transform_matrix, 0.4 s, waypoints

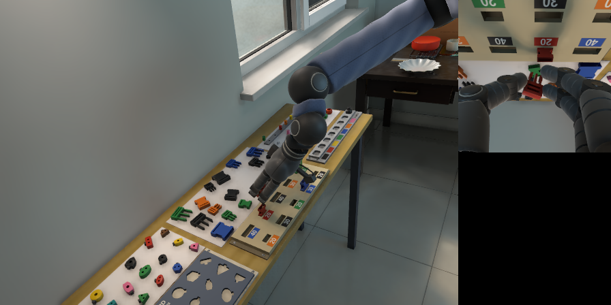R 705 -239 92, 53 -3 -85, 9 100 2, 19, tips 0 -22 177, 15 17 177, -15 22 178. Base. Camera 304 387 691, 53 -66 -53, -83 -54 -16
matrix: -0.843 0.089 0.530 0.705 0.084 0.996 -0.033 -0.239 -0.531 0.017 -0.847 0.092; gripper: 0.019; thumb: 0.000 -0.022 0.177; index: 0.015 0.017 0.177; middle: -0.015 0.022 0.178
base: 0.000 0.000 0.000

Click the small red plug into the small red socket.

matrix: -0.852 -0.237 0.467 0.695 -0.267 0.964 0.001 -0.224 -0.451 -0.124 -0.884 0.088; gripper: 0.005; thumb: 0.000 -0.019 0.176; index: 0.015 0.018 0.177; middle: -0.015 0.018 0.177
base: 0.000 0.000 0.001
